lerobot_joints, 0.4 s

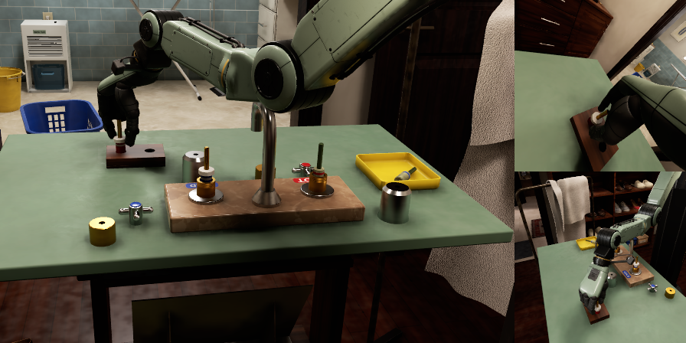R joints -7 39 59 5 -62 -8, 818 130 861, 0 -1 -100, 97 25 -1, 22, tips 19 27 149, 20 85 150, 8 51 87, -13 48 79. Torso joints 645. Base. Camera -301 558 1278, 76 -53 -39, -56 -83 4
{"j1.pos": -7.5, "j2.pos": 39.5, "j3.pos": 59.0, "j4.pos": 4.5, "j5.pos": -62.1, "j6.pos": -8.1, "grip.pos": 19, "thumb_x.pos": 19.3, "thumb_y.pos": 27.3, "thumb_z.pos": 148.7, "index_x.pos": 19.8, "index_y.pos": 85.1, "index_z.pos": 149.8, "middle_x.pos": 8.2, "middle_y.pos": 51.4, "middle_z.pos": 86.7, "ring_x.pos": -13.4, "ring_y.pos": 48.4, "ring_z.pos": 78.9, "t1.pos": 644.6, "forward.pos": 0.0, "left.pos": 0.0, "turn_left.pos": 0.0}

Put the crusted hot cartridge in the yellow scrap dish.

{"j1.pos": -7.5, "j2.pos": 40.2, "j3.pos": 65.2, "j4.pos": 4.3, "j5.pos": -69.0, "j6.pos": -7.6, "grip.pos": 19, "thumb_x.pos": 19.4, "thumb_y.pos": 27.5, "thumb_z.pos": 148.7, "index_x.pos": 19.5, "index_y.pos": 85.2, "index_z.pos": 149.5, "middle_x.pos": 8.2, "middle_y.pos": 52.1, "middle_z.pos": 89.2, "ring_x.pos": -13.4, "ring_y.pos": 48.3, "ring_z.pos": 79.1, "t1.pos": 644.6, "forward.pos": 0.0, "left.pos": 0.0, "turn_left.pos": 0.0}
